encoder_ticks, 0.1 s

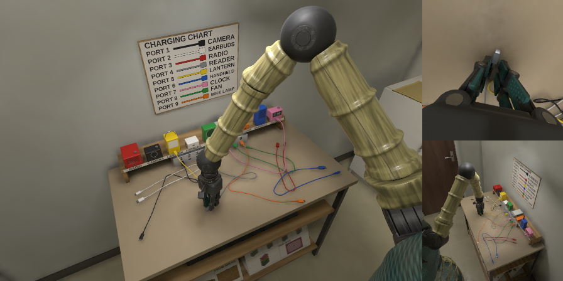R joints 145 18 -6 117 -21 -26 -57, 635 -368 21, 1 3 -100, 87 -50 0, 18. Torso joints 478. Base. Camera 477 211 852, 18 -74 -64, -98 -19 -5
3692,2251,1975,3384,1814,1754,1398,18,478,0,0,2048

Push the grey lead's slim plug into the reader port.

3689,2256,1978,3383,1814,1754,1396,0,477,0,0,2048
